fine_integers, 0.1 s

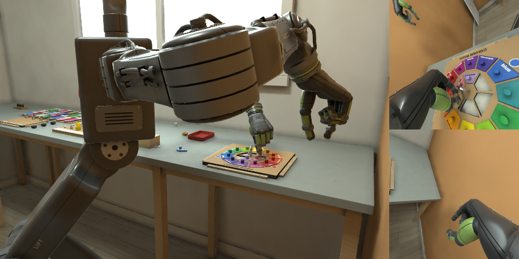R 426 -309 222, 1 0 -100, 100 0 1, 13, tips 15 27 124, 15 67 125, 7 44 74, -10 40 66, -22 39 60. L 516 135 40, 15 -5 -99, 18 98 -2, 0, tips 15 -36 125, 17 -57 126, 6 -45 63, -10 -43 56, -22 -42 51. Base. Camera 28 -822 372, 23 94 -23, 97 -24 0
42642,-30940,22153,22122,22207,76,1313,1505,2714,12405,1535,6667,12547,665,4387,7422,-977,4044,6572,-2165,3851,5961,51587,13498,3993,2676,29767,-556,35,1544,-3590,12475,1664,-5749,12594,650,-4501,6266,-1030,-4316,5630,-2155,-4189,5086,0,0,0

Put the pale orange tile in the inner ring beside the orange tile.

42662,-30948,22145,22122,22203,67,1283,1516,2698,12408,1520,6627,12515,661,4401,7428,-981,4038,6552,-2132,3841,5912,51400,13586,3591,2679,29730,-554,0,1686,-4501,12225,1774,-4852,12290,646,-4512,6322,-1006,-4257,5606,-2116,-4146,5133,3,2,4
